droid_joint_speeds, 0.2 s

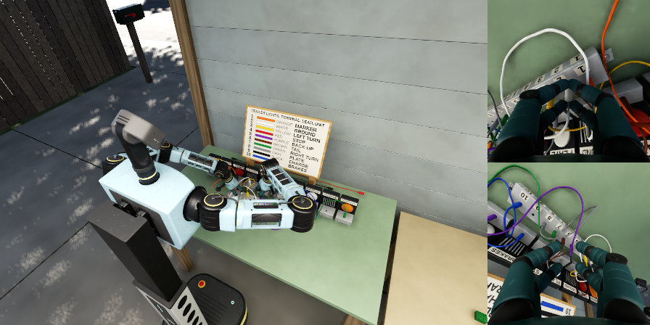R joints 77 66 -92 115 -102 68 95, 454 -233 202, 16 15 -98, -71 71 -1, 19, tips 19 -18 131, 19 18 131, -19 18 131, -19 -17 131. L joints 68 13 -104 77 -122 53 134, 502 -17 65, 27 -18 -95, 54 84 0, 0, tips 19 5 130, 19 -7 130, -19 -9 131, -19 9 131. Torso joints 819. Base. Camera -294 -617 1154, 62 42 -66, 49 -87 -9

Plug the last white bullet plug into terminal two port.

[0.00, -0.01, 0.00, -0.01, 0.00, 0.00, -0.01, 0.82, 0.000, 0.000, 0.000, 0.000, 0.000, 0.000, 0.000, 0.000, 0.000, 0.000, 0.000, 0.000, -0.03, -0.02, -0.01, -0.05, -0.01, -0.03, -0.01, 1.00, 0.000, 0.000, 0.000, 0.000, -0.005, 0.002, 0.000, -0.005, 0.001, 0.000, 0.006, 0.003, -0.001, 0.000, 0.000, 0.00]
